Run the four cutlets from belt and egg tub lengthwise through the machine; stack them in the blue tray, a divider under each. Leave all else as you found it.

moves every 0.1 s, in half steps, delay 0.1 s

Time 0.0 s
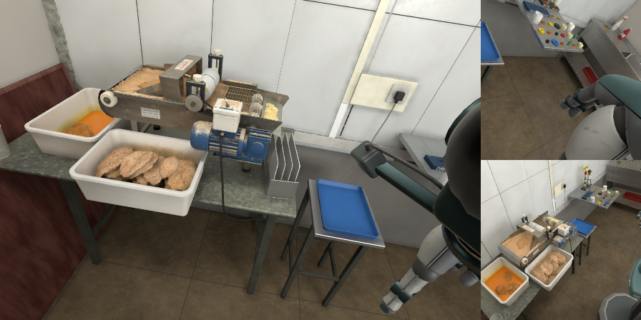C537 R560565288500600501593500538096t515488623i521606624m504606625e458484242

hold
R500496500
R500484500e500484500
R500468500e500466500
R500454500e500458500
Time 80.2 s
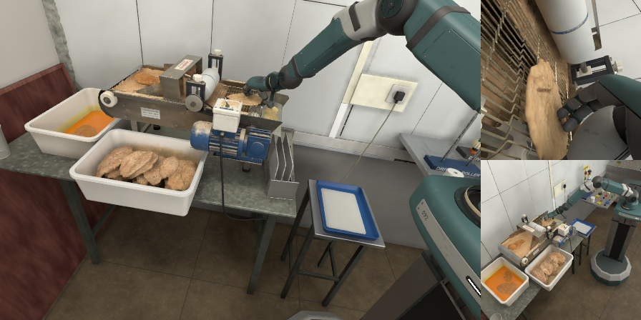C537 R528604490512584552420477555055t515513624i520588625m504578625e578508390

R495500504490500495500t501514498i500489499m500493499
R495500504492500494500t500507500i500491500
R495502504494498496500t500503500i501494500m500496500
Rt500499501
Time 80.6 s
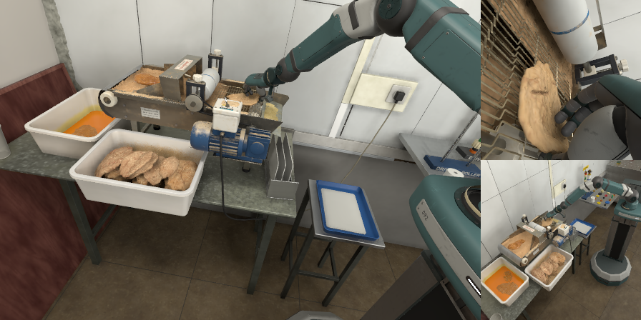C537 R527603491514587547419483556033t515527623i520579625m504570624e577508390

R500504500497500499500m500498501
Rt500498501i501498500
hold
R500504500t500501500i500497500m500498500
R496504501t501507499i500493500m500497500
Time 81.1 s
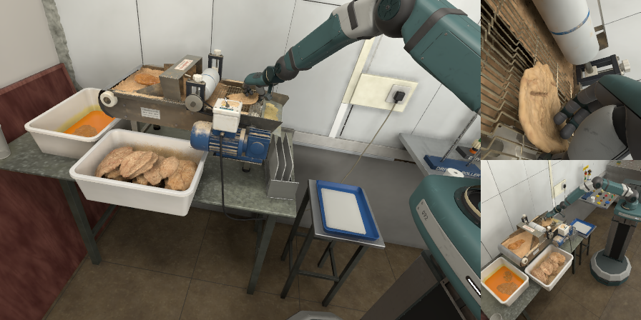C537 R526603491515587546419484556034t515524624i521578625m504568625e577509390

R492504503t501513497i500489499m500495499
R493504504500498500500t501514496i500489498m500495498
R495504504502498499500t501512497i501490498m500495499
R496502501504500501500t501508498i501492498
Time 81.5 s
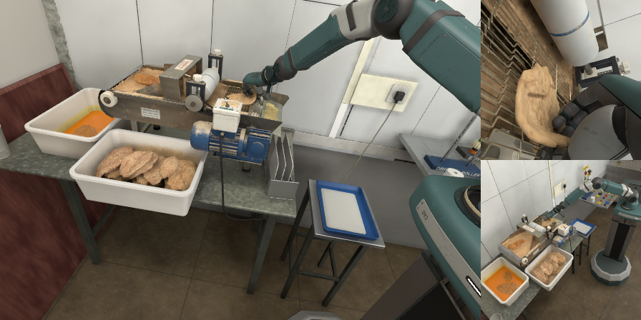C537 R525603492514587547419483556017t515534622i520571625m504563624e577510390

R496502501506500504500m500497500
R494502502505500503500t501506499i500494499m500496499
R494502502i500495499
R495500504t501506498i500495499m500496499
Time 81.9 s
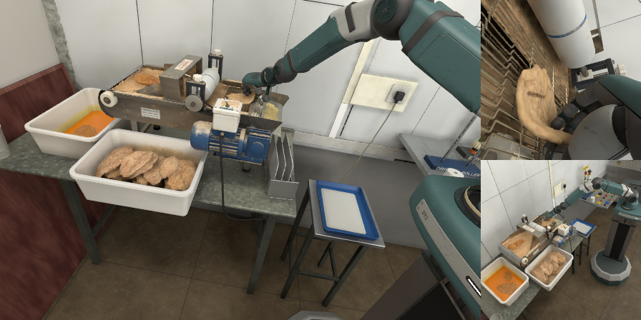C537 R524603493512586550419479555012t516537622i521566624m504561624e577510390

R495500504t501507498i500495499m500495499
R494500502
R494502502i500496500
R497502503499500498500t500507499
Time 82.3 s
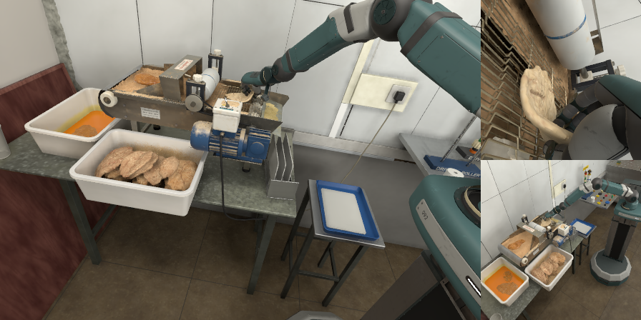C537 R523602493512586550419480555008t516538622i521563623m504559624e576511390

Rt500507498
Rt500508498i500496499m500495499
R500502500500500500500i500495499m500494499
Rt501508498
R500500500m501494498
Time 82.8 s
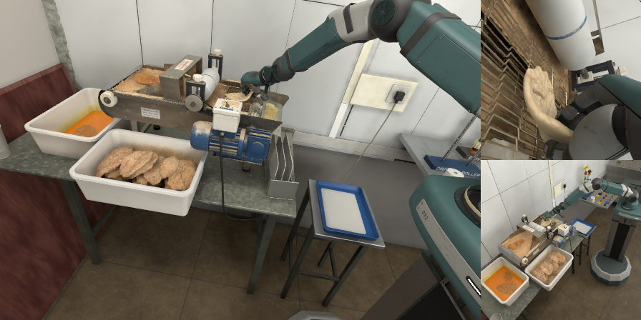C537 R523602493512586550419480554006t516539622i521562624m504559625e576511391

R498490501t501508498i500495499
R496474501m501494498
R494450500498500501500t500509497
R493430498497502503500m500493497
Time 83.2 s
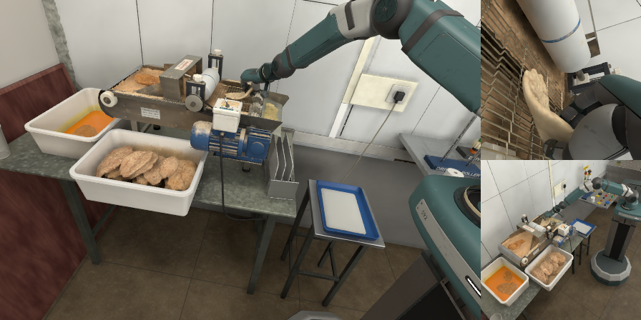C537 R522599494512586550418480554005t516540623i521561624m505558626e576509390

R492422496492506507500i500495498m500493497
R494426496488508508500
R498446494490508508500
R501468496494506506500
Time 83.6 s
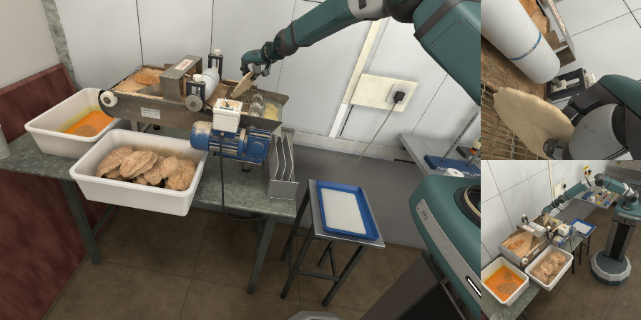C537 R520583493510589544422480559004t516540622i521561624m504557626e578502386

R501486497
R500494500498500501500
hold
hold
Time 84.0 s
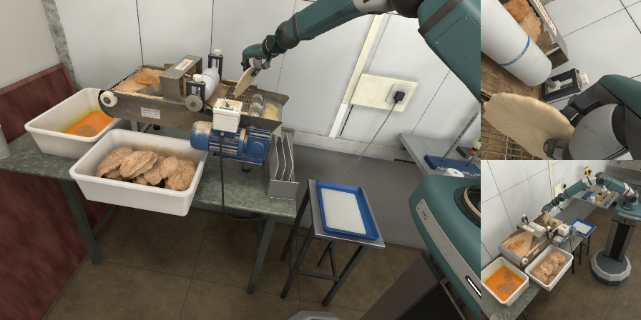C537 R520581492510590542424480561004t516540622i521561624m504557626e578499385

hold
R511500494501502502500
R523504488499504503500
R545508478499508503500
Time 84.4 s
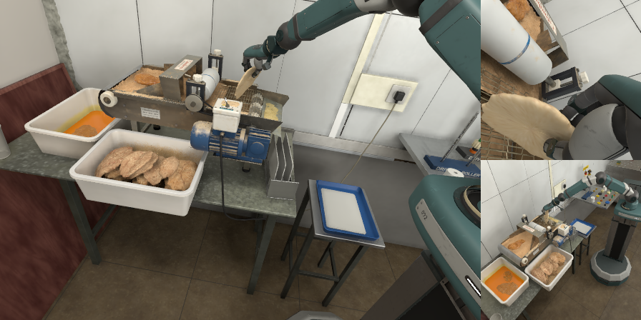C537 R522581491509591541424479562004t516540622i521561624m504557626e579499385

R567512467497510505500
R589516457498514507500
R605518450498518507500
R615520446497520510500
